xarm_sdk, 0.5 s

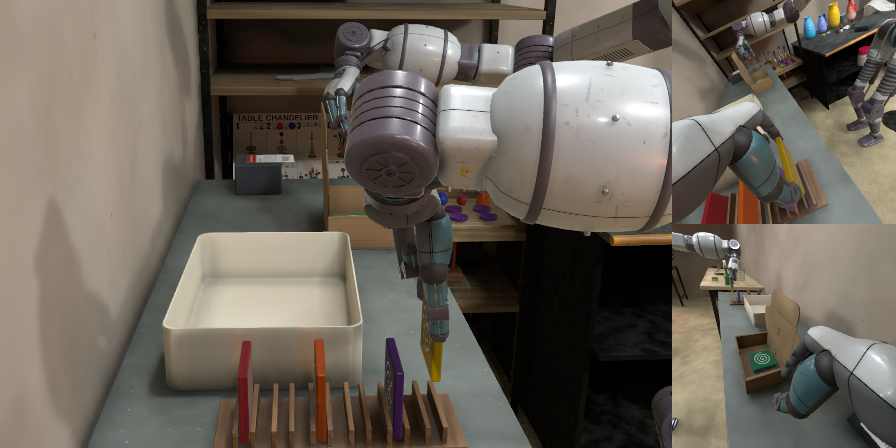R 761 -350 159, -32 29 -90, 53 85 9, 17, tips 21 32 153, 23 84 155, 8 54 93. L 617 542 157, -17 -2 -98, -14 99 1, 53, tips 22 -9 153, 22 -108 155, 9 -56 79. Base. Camera 650 1313 504, 9 -94 -32, -100 -10 1
right.set_servo_cartesian([761.3, -349.9, 159.3, 174.4, -25.0, 150.5])
right.set_gripper_position(121)
right.move_thumb(21.2, 31.6, 153.1)
right.move_index(22.6, 84.0, 154.9)
right.move_middle(8.4, 53.9, 92.7)
left.set_servo_cartesian([617.1, 542.0, 156.9, 179.7, -10.1, -171.9])
left.set_gripper_position(376)
left.move_thumb(21.5, -8.8, 153.4)
left.move_index(21.8, -108.0, 155.0)
left.move_middle(8.7, -55.7, 78.8)
base.move(0.0, 0.0, 0.0)

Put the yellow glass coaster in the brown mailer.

right.set_servo_cartesian([761.3, -349.9, 159.7, 174.5, -24.8, 150.6])
right.move_thumb(21.2, 31.4, 153.5)
right.move_index(22.4, 83.2, 154.6)
right.move_middle(8.0, 54.3, 92.3)
left.set_servo_cartesian([617.9, 532.1, 198.2, 180.0, -7.2, -172.0])
left.set_gripper_position(266)
left.move_thumb(22.6, -31.1, 151.8)
left.move_index(23.7, -85.2, 153.3)
left.move_middle(8.7, -55.7, 78.6)
base.move(0.0, 0.1, 0.0)
